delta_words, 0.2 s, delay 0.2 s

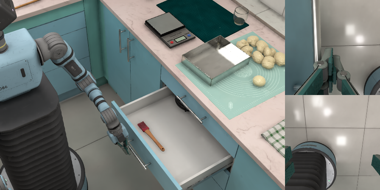R -505 1474 731, 0 100 0, -85 0 -53, 120. L -64 1590 1125, 33 93 -16, -84 21 -50, 0. Camera 1614, 1 73 68, 100 -1 0

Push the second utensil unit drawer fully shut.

R right 0 tipaway 0 L right 90 down 1 away 55 tipaway 3 tipright 6
